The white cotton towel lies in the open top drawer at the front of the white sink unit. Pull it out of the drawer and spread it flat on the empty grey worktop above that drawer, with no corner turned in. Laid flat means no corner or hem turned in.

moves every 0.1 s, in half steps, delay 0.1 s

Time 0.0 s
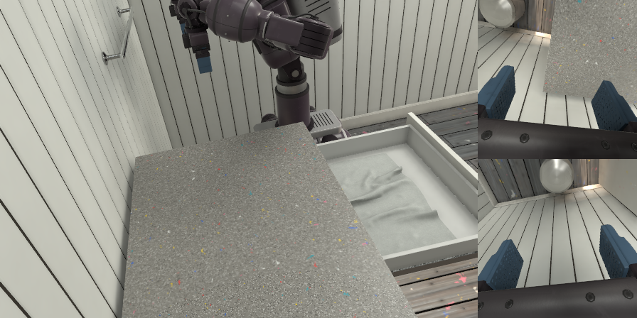C537 R430627631500600500517500401094e405594712 L457624533500600500518500402094e536605512

hold
L509506496500502500500
L524514493500506500494e523518498
L547526484500512500500e549532500
L565536478500518500494
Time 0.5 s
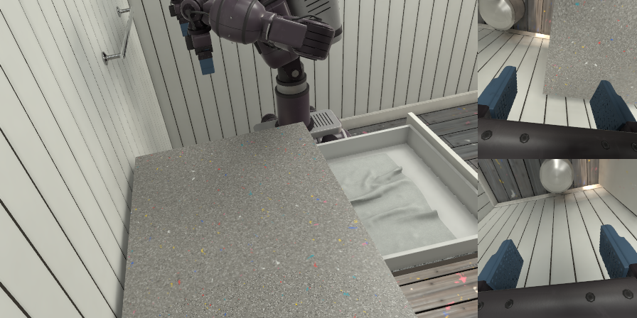C537 R430627631500600500517500401094e405594712 L460626532500600500515500401088e538607512

L581546472500522500500
L590548471500526500495
L595552467500526500500
L596552469500526500496
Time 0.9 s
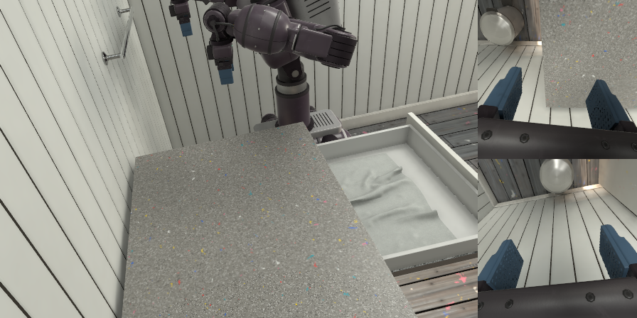C537 R430627631500600500517500401094e405594712 L477635527499600500499500400079e555616514

L593554468499526498500e596556542
L593552468499526498495
L596552469500526497500
L596554469502524499495e592538567
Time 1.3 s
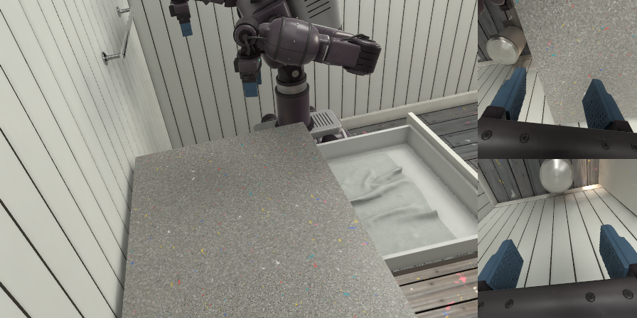C537 R430627631500600500517500401094e405594712 L496646521500600500481500402070e574628523

L593554468500526500500e590520576
L593552468499526498496e580524575
L594550470499526498500e570538575
L595552467500526500495
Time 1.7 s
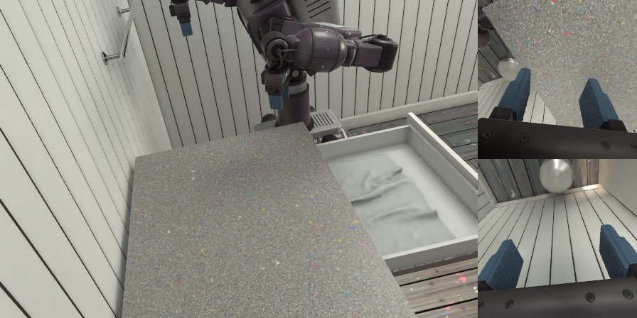C537 R430627631500600500517500401094e405594712 L515657515500600500463500407061e592636537

L596554469500526500500
L594552473500526500497
L591552477500526500500
L591554480500526500497
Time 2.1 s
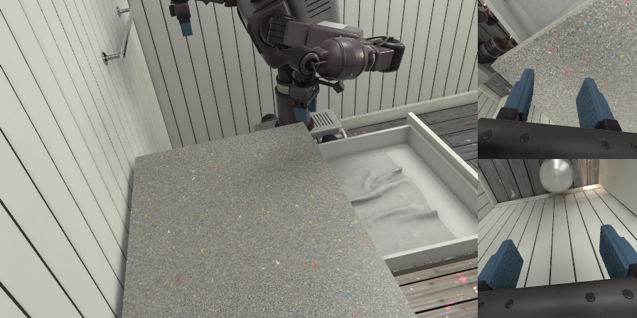C537 R430627631500600500517500401094e405594712 L534668510499600501447500415053e603644553

L592556484500526500500
L591554490500528500497
L591554497502528499500
L588554504503528500500
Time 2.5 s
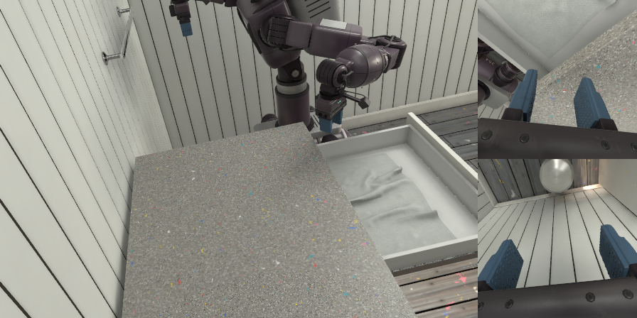C537 R430627631500600500517500401094e405594712 L552679507499600501432500427047e609649567

L587556509503528500500
L586556515501528502500
L584556521501530502500e511518568
L581556528504530502500e509516567
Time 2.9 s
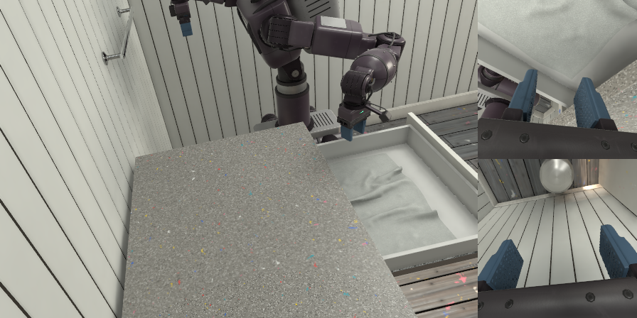C537 R430627631500600500517500401094e405594712 L570690510499600503419501441047e613651581

L579556532504528502500e506512564
L578554538504528502500e503514564
L578554540503528500500e496538564
L578554540504528502500e493538559
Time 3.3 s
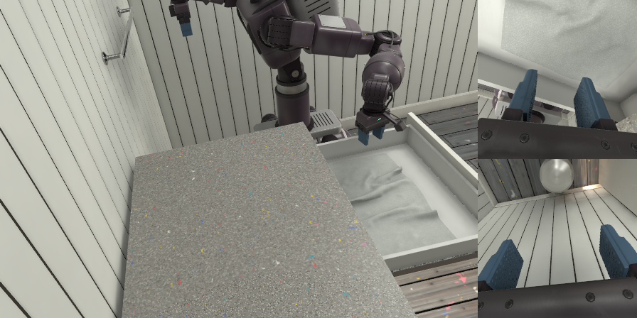C537 R430627631500600500517500401094e405594712 L586702517498600506409500459047e614654594

L575554540506528501500
L571552538506528501500e505488541
L558542533503522500500
L546530524503516500500
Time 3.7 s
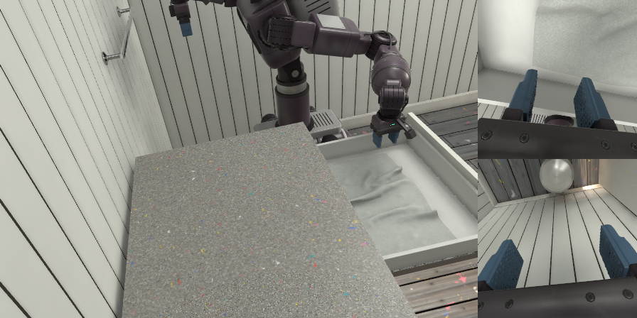C537 R430627631500600500517500401094e405594712 L600712525498600510403500477047e613658605

L526518513501510502500
L511508505500504500500
hold
hold
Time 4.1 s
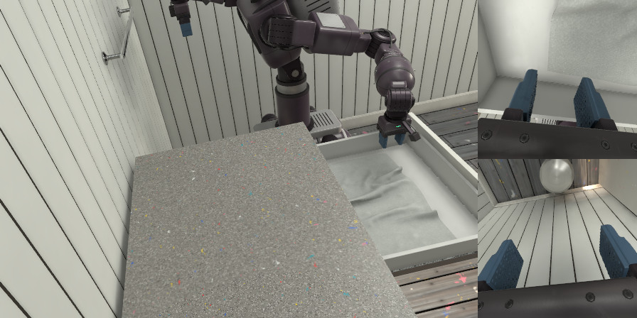C537 R430628631500600500517500401094e405594712 L605716528498599510401500483047e614657608

hold
L501514504
L501532512
L503550518e495508511
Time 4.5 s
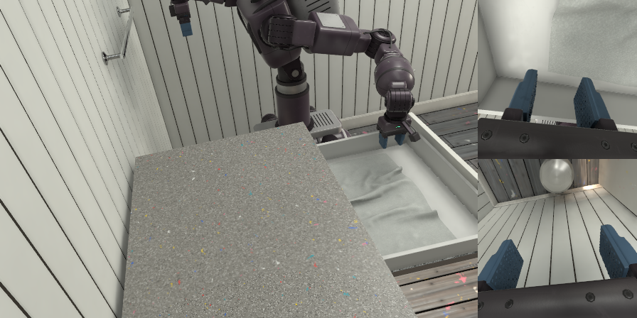C537 R430627631500600500517500401094e405594712 L605717528498599510401500483047e613658608

L501556519e500496507
L501550519e504486502
L500544514e503492500
L503536510e502494499
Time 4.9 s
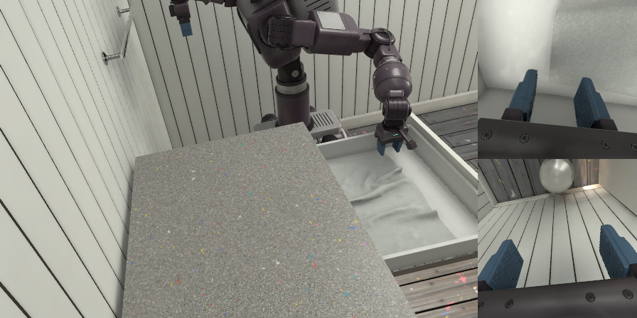C537 R430627631500600500517500401094e405594712 L605728532498599510402500483047e613658610

L499532508e500500500
L499528508e500500497
L499526508e500498497
L499516506
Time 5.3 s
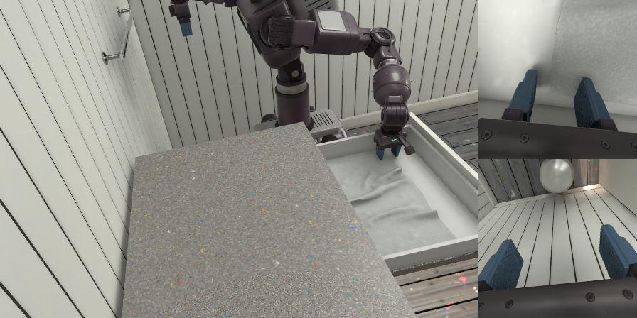C537 R430627631500600500517500401094e405594712 L605734534498599510402500483047e613657609

L500506503
hold
hold
hold
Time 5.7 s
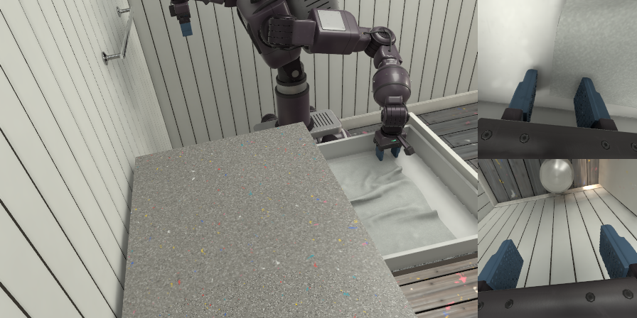C537 R430627631500600500517500401094e405594712 L605735534498600509402500483047e613657609

L501506502502500499483
L504504502502500499468
L506504501
L506504501502500499460
L506504501502500499460e504492495
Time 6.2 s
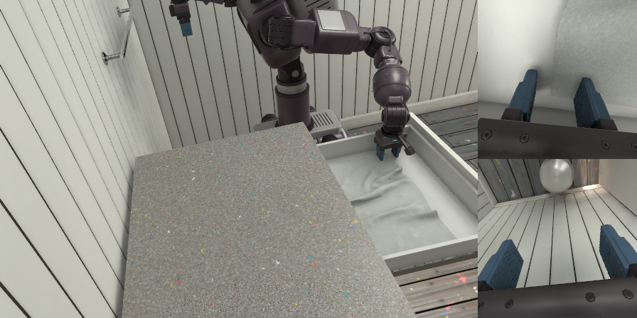C537 R430627631500600500517500401094e405594712 L606735534498600510401500483040e614657609

L507504503502500499467e505486494
L507504503e504488495
L506502501
L499490496500500500500
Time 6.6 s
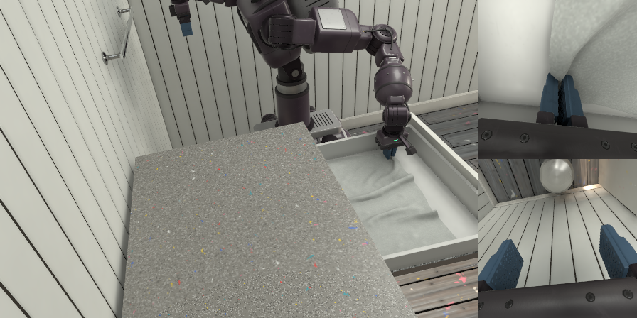C537 R430627631500600500517500401094e405594712 L607735534498600510401500483005e614654609

L493474490497498500500
L487450482493498497500e503486505
L484432477490498497500e503486508
L484424474490496500500e501488509
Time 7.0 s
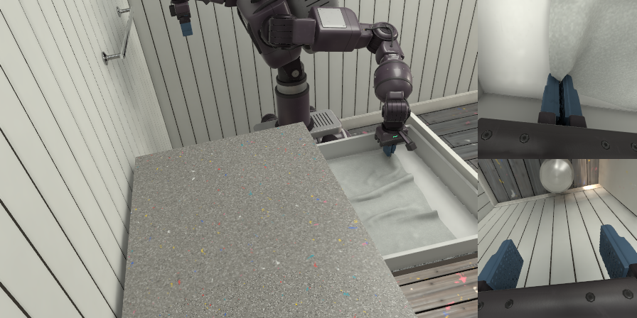C537 R430627631499600500517500401094e405594712 L605728532499600507402500482003e615652609

L484428474490496500500e502488506
L486444480e503490500
L490460485494498499500
L495480493
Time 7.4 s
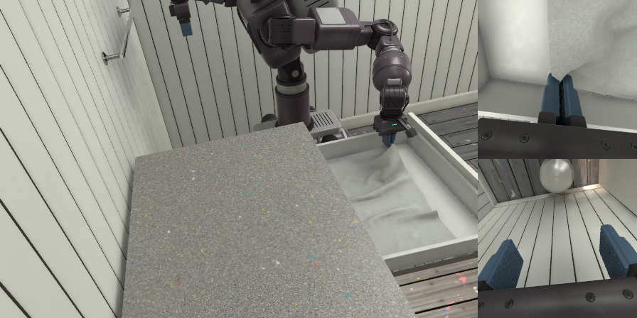C537 R430627631499600500517500401094e405594712 L603715527500600501402500480003e615650610

hold
L500500500
hold
hold
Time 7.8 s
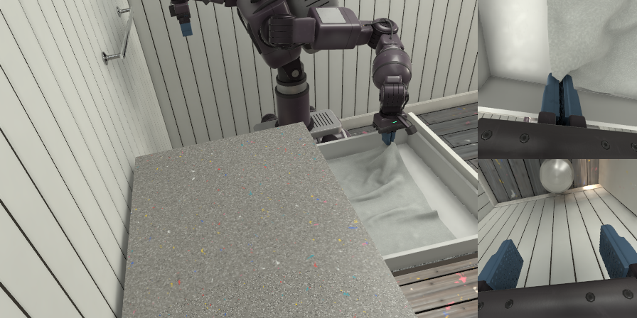C537 R430627631500600500517500401094e405594712 L602713527500600500402500479003e615649610

hold
L486494490e497516492
L469486480500498500500e493536483
L446474465500496500500e487556468
L433466454500494500500e483564451
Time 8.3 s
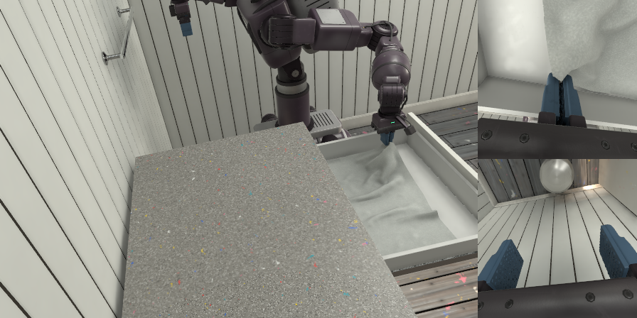C537 R430627631499600500517500401094e405594712 L600712525500600500402500479003e615652609

L421462448500492500500e481558432
L416460444502492499500e486534422
L415458443499492498500
L414458441500492500500
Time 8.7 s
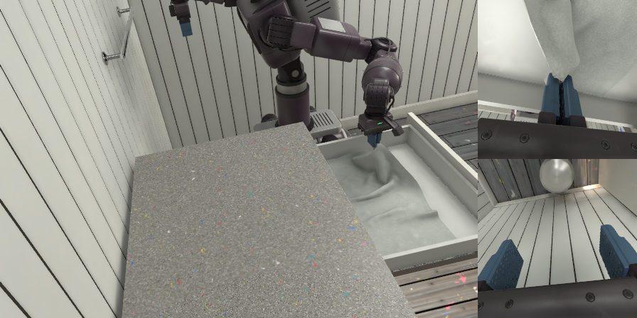C537 R430627631499600500517500401094e405594712 L585705515500600500403500474003e612663596

L411460443500492500500e489480405
L410462446500492500500
L406468451500492500500
L402476455500492500500
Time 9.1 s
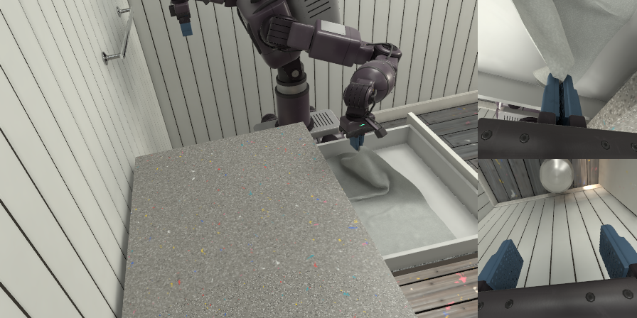C537 R430627631499600500517500401094e405594712 L568696503500600500405500469003e610660577

L397484458500492500500e455512409
L397490462498492501500e458494412
L394498468498492501500e460478416
L394502472500492500500
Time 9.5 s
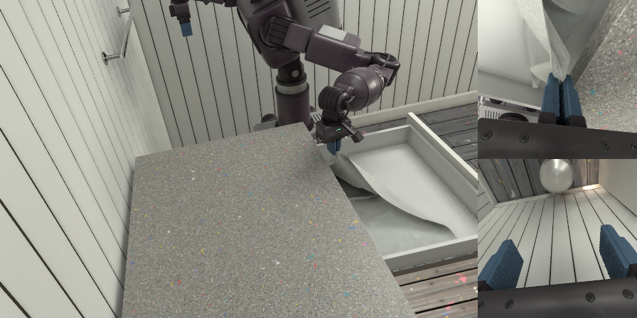C537 R430628630500600500517500401094e405594712 L547693494500600500407500464003e602660559

L391506474500492500500
L389506475498494501500e441492424
L391506477497494502500e444476427
L392504479497494502500
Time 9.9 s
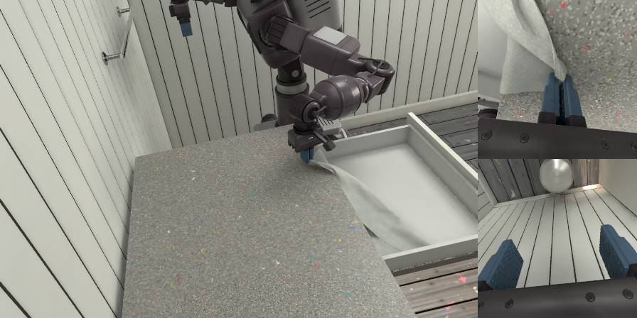C537 R430628630500600500517500401094e405594712 L526694488501600500409501459003e592657542

L390502480497492502500
L388502481497492502500
L390500480495494503500
L391498481495494503500
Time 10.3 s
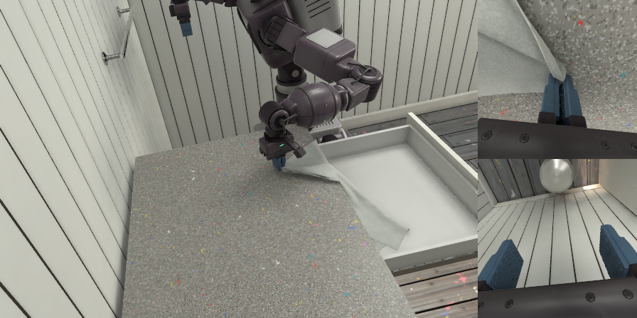C537 R430627630499600500517500401094e405594712 L504695484500600498411499454003e578655528

L390498483493494505500
L390500483493494505500
L390498483493494505500
L390498483495494506500
